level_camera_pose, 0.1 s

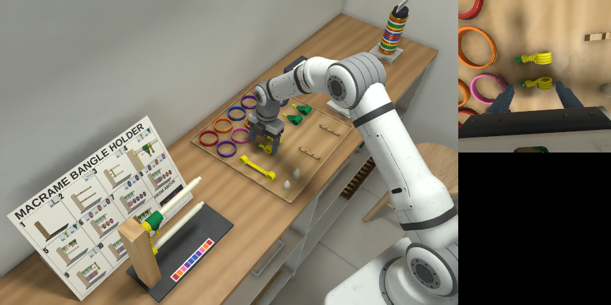R 116 979 880, 0 100 0, 78 0 -63, 79. Base. Camera 1015, 0 76 65, 100 0 0
R529745470500600500578500437079 B500500500

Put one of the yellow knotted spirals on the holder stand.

R529749470500600500578500438079
